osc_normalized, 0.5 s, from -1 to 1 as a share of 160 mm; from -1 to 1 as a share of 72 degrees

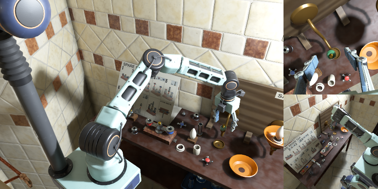R 627 -213 146, 13 -3 -99, -19 -98 0, 82. Camera -255 -458 991, 59 53 -61, 64 -77 -6

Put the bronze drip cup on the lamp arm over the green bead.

[-0.171, 0.005, -0.088, -0.031, -0.269, 0.062, -0.19]
